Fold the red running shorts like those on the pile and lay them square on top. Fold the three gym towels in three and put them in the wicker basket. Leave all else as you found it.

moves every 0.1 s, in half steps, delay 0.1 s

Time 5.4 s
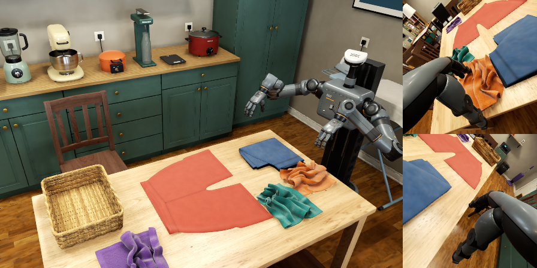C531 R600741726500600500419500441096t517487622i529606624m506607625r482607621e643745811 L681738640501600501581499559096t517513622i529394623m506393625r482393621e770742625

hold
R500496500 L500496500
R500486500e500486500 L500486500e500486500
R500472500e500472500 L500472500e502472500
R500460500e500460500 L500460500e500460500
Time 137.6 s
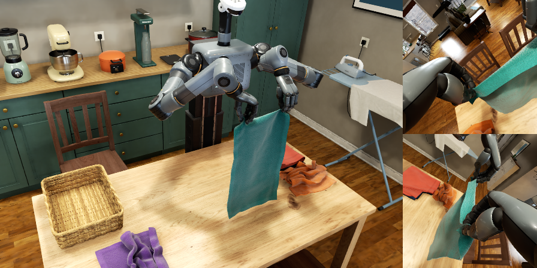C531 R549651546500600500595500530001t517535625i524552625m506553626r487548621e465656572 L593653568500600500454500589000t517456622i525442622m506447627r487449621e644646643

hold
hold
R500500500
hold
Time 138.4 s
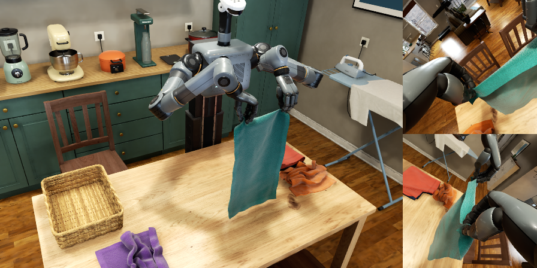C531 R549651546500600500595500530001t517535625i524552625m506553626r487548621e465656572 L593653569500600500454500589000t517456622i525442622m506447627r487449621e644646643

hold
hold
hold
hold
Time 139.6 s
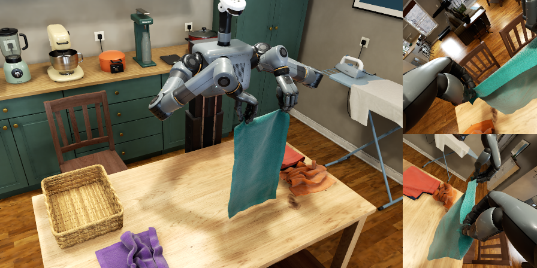C531 R549651546500600500595500530001t517535625i524552625m506553626r487548621e465656572 L593652569500600500454500589000t517456622i525442622m506447627r487449621e644646643

hold
hold
B497500499
B489500495
B478500488
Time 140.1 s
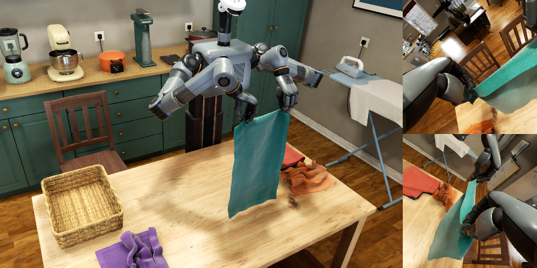C531 R549652546500600500595500530001t517535625i524552625m506553626r487548621e465656572 L593653569500600500454500589000t517456622i525442622m506447627r487449621e644646643

B466501478
L491494511 B455502468
R487494511 B446503464
B440503463
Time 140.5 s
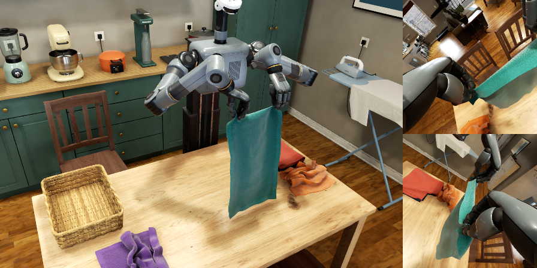C531 R540652557500600500596500527001t517535625i524552625m506553626r487548621e456656586 L584653578499600500457499590000t517456622i525442622m506447627r487449621e636646652

B436504463
B434504463
B435504465
B437504469
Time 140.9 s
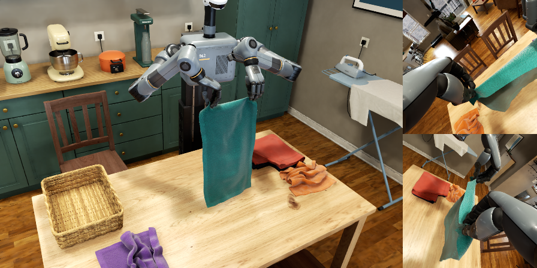C531 R514652582501600500599500517001t517535625i524552625m506553626r487548621e435656618 L560653598500600500466500594000t517456622i525442622m506447627r487449621e621646665

B442504472
B449503478
B458503484
R507502493 L509502495 B468502489
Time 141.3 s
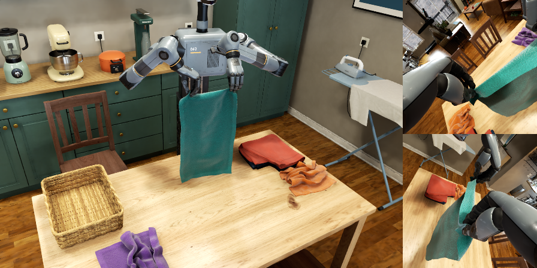C531 R495651604501600500600499509001t517535625i524552625m506553627r487548621e418656649 L543652617500600500474500597000t517456622i525442622m506447627r487449621e608646679

Rm500485492 B480502494
B492502500
hold
hold
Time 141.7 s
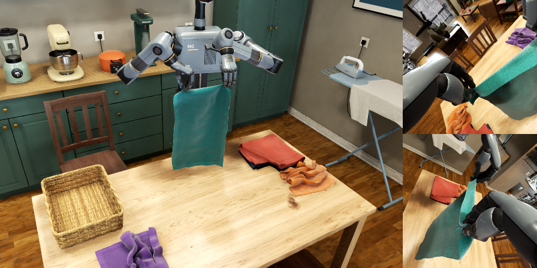C531 R488651617501600499600499506001t517535625i524552625m506553627r487548621e414656661 L536652628500600499477501597000t517456622i525442622m506447627r487449621e604646686

L500502496
hold
hold
hold
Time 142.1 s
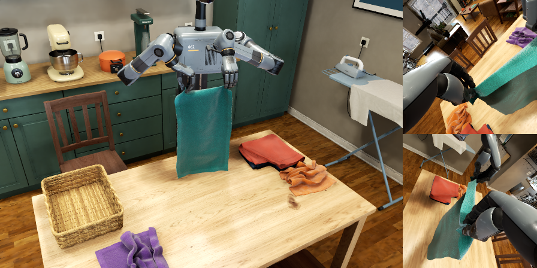C531 R489652615500600500600500506001t517535625i524552625m506553627r487548621e414656660 L537653626500600500477500597000t517456622i525442622m506447627r487449621e605646686

R502500500
hold
hold
B500500500
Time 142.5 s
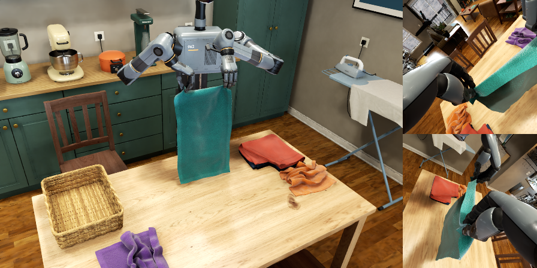C531 R489651615500600500600500506001t517535625i524552625m506553627r487548621e414656661 L537653626500600500477500597000t517456622i525442622m506447627r487449621e604646686

hold
hold
hold
hold
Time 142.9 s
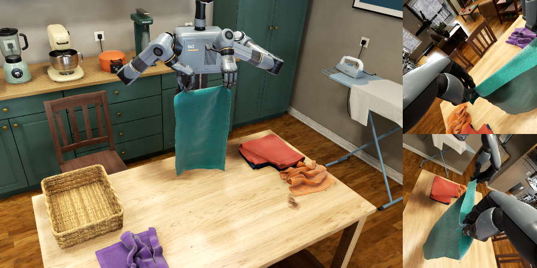C531 R489651616500600500600500506001t517535625i524552625m506553627r487548621e414656661 L537652627500600500477500597000t517456622i525442622m506447627r487449621e604646686

hold
hold
hold
hold
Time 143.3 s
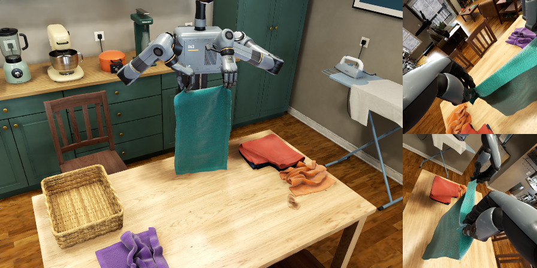C531 R489651615500600500600500506001t517535625i524552625m506553627r487548621e414656661 L537653626500600500477500597000t517456622i525442622m506447627r487449621e604646686

hold
hold
hold
hold
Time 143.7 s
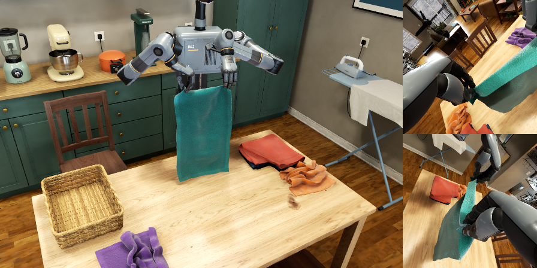C531 R489651615500600500600500506001t517535625i524552625m506553627r487548621e414656661 L537653626500600500477500597000t517456622i525442622m506447627r487449621e604646686

hold
hold
hold
hold
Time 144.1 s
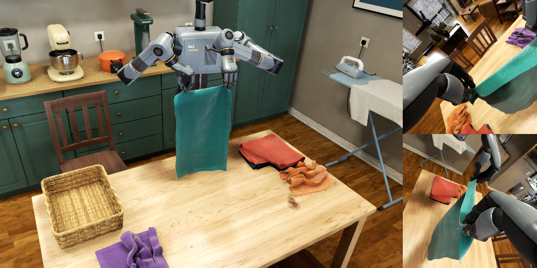C531 R489651615500600500600500506001t517535625i524552625m506553627r487548621e414656661 L537653626500600500477500597000t517456622i525442622m506447627r487449621e604646686

hold
hold
hold
hold
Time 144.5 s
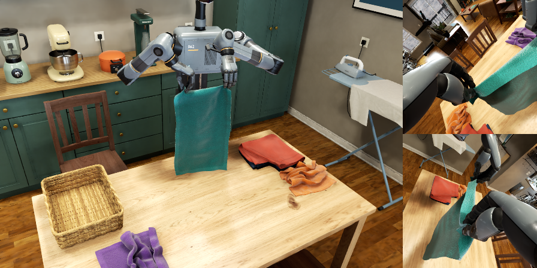C531 R489651615500600500600500506001t517535625i524552625m506553627r487548621e414656661 L537653626500600500477500597000t517456622i525442622m506447627r487449621e604646686

hold
hold
hold
hold
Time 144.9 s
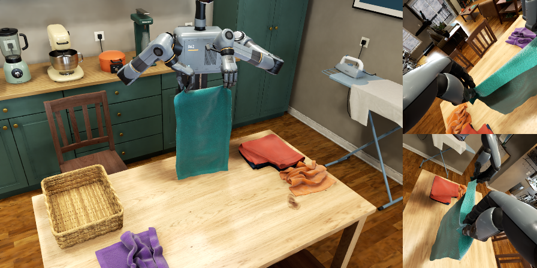C531 R489651615500600500600500506001t517535625i524552625m506553627r487548621e414656661 L537653626500600500477500597000t517456622i525442622m506447627r487449621e604646686

hold
hold
hold
hold
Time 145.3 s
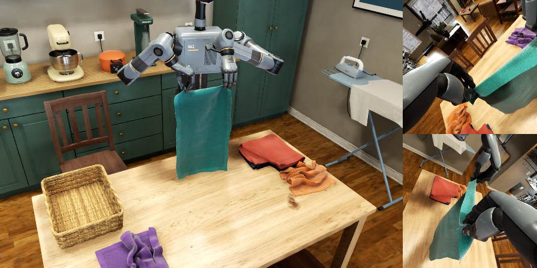C531 R489651615500600500600500506001t517535625i524552625m506553627r487548621e414656661 L537653626500600500477500597000t517456622i525442622m506447627r487449621e604646686

hold
hold
hold
hold
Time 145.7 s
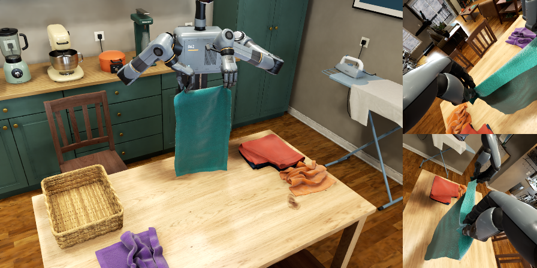C531 R489651615500600500600500506001t517535625i524552625m506553627r487548621e414656661 L537653626500600500477500597000t517456622i525442622m506447627r487449621e604646686

hold
hold
hold
hold
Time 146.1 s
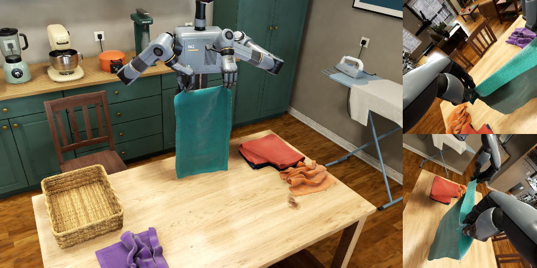C531 R489651615500600500600500506001t517535625i524552625m506553627r487548621e414656661 L537653626500600500477500597000t517456622i525442622m506447627r487449621e604646686

hold
hold
hold
hold
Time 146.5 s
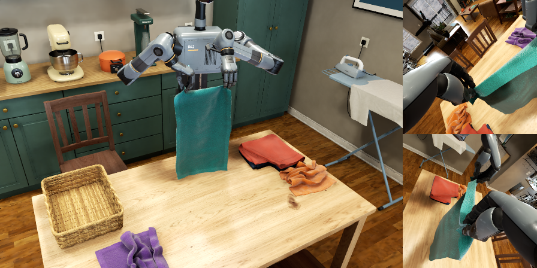C531 R489651615500600500600500506001t517535625i524552625m506553627r487548621e414656661 L537653626500600500477500597000t517456622i525442622m506447627r487449621e604646686

hold
hold
hold
hold
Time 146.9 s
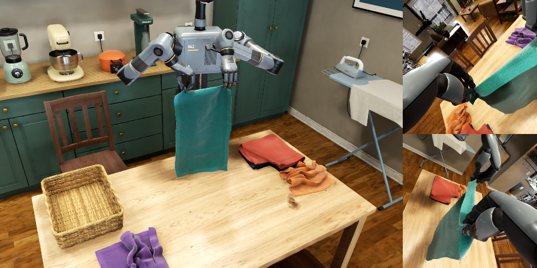C531 R489651615500600500600500506001t517535625i524552625m506553627r487548621e414656661 L537653626500600500477500597000t517456622i525442622m506447627r487449621e604646686

hold
hold
hold
R500498500
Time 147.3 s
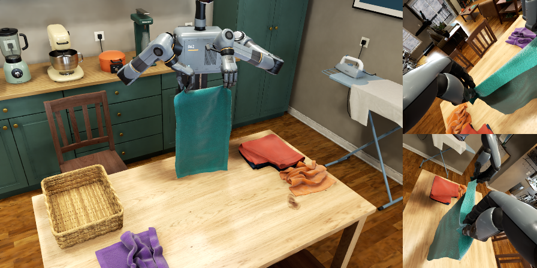C531 R489651615500600500600500506001t517535625i524552625m506553627r487548621e414656661 L537653626500600500477500597000t517456622i525442622m506447627r487449621e604646686

Re502502496 L500498500e498504498
Re503506494 Le496506496
Re505510492 Le497510494
R500496500e507512491 Le495512493
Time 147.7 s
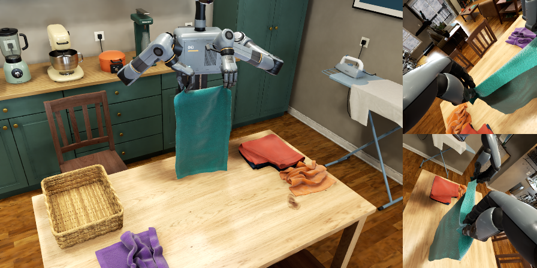C531 R489651615500600500600500506001t517535625i524552625m506553627r487548621e414657660 L537653626500600500477500597000t517456622i525442622m506447627r487449621e604647685

Re507514491 Le493514491
Re507514489 L500498502e493516491
Re509516489 Le493518489
Re509516489 Le491518491
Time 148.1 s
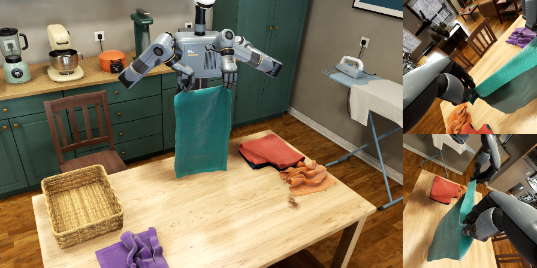C531 R489651615500600500600500506001t517535625i524552625m506553627r487548621e416660658 L537652626500600500477500597000t517456622i525442622m506447627r487449621e603650684

Re509514489 Le493516491
Re509516489 Le493514491
Re511518487 Le495512493
Re513518487 Le496508496
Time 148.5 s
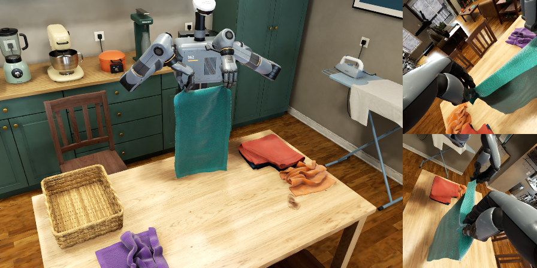C531 R489651615500600500600500506001t517535625i524552625m506553627r487548621e418663655 L537652626500600500478500597000t517456622i525442622m506447627r487449621e601654682

Re513516489 Le498506498
Re511514491 Le498504500
Re509512493 L500500502e500502500
R500500502e507510495 Le498502500
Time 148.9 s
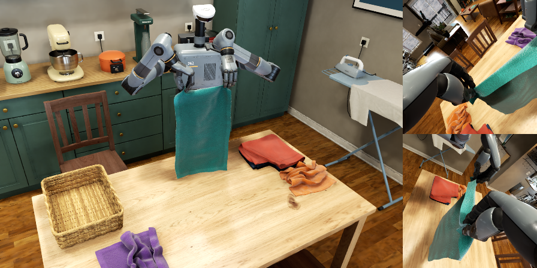C531 R489651615500600500600500506001t517535625i524552625m506553627r487548621e420667653 L537652626500600500477500597000t517456622i525442622m506447627r487449621e600655681

Re504506496 Le500502500
Re502506498 Le500502500
hold
hold
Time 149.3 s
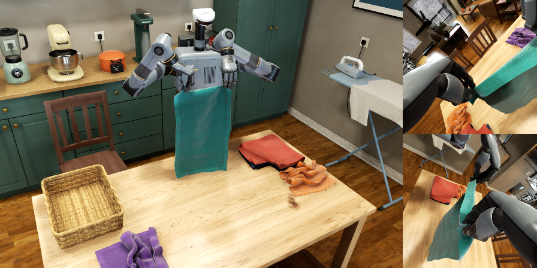C531 R489651615500600500600500506001t517535625i524552625m506553627r487548621e422668652 L537652626500600500477500597000t517456622i525442622m506447627r487449621e600655681

hold
R500502500
hold
hold
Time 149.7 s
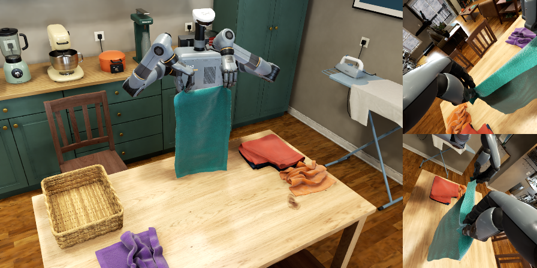C531 R489651615500600500600500506001t517535625i524552625m506553627r487548621e422668652 L537652626500600500477500597000t517456622i525442622m506447627r487449621e600655681

hold
hold
R501498506 L503498506
R503494512e487490505 L505496513e511488509
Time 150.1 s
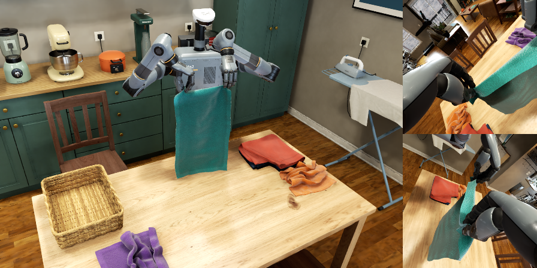C531 R489651615500600500600500506001t517535625i524552625m506553627r487548621e422668652 L537652626500600500477500597000t517456622i525442622m506447627r487449621e600656681

R506492519e481484508 L506494521e519480516
R506490525e481484508 L508490527e519482516
R507490531e479482512 L507488533e522478520
R507490535e475478514 L507490537e526468526
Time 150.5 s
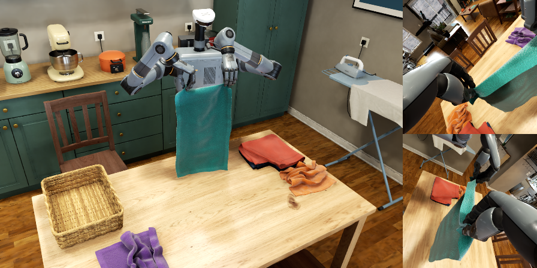C531 R490650619500600500600500506001t517535625i524552625m506553627r487548621e419666653 L538651630500600500477500597000t517456622i525442622m506447627r487449621e603653684

R506490539e479484512 L506492539e525468528
R504490541 L506492541e525470530
R502494538 L504494541e523466532
R503496536 L502496538e521466532
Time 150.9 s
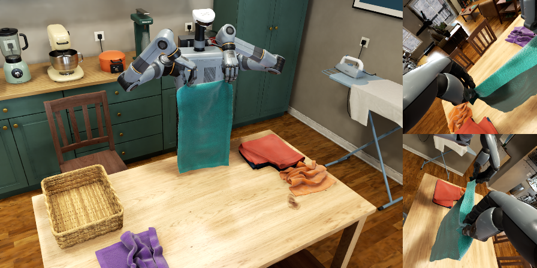C531 R491648627500600499600500506001t517535625i524552625m506553627r487548621e414663656 L539649638500600500477500597000t517456622i525442622m506447627r487449621e609646690

R500498538 L500498538e519470532
R498500538 L498500538e517468534
R496500540502498500500 L496500540e515468534
R496502540 L496502540e513468533
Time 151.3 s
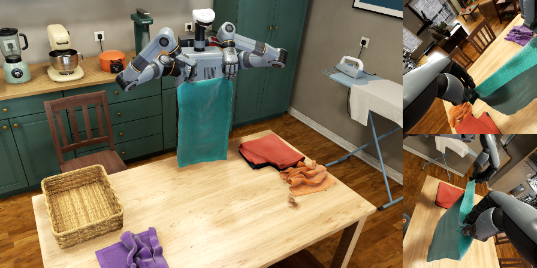C531 R491648635500600500600500506001t517535625i524552625m506553627r487548621e412663658 L539649646500600500477500597000t517456622i525442622m506447627r487449621e613639697

R497504534 L497504534e509474529
R495504528 L497504528e506480523
R496502522 L496504522e502484516
R497502514 L497502514e503486514
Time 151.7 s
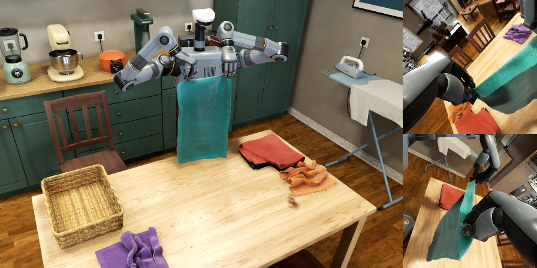C531 R491649642500600500600500506001t517535625i524552625m506553627r487548621e409664660 L539650654500600500477500597000t517456622i525442622m506447627r487449621e615634703

R497502506 L497500508
L500500502
hold
hold
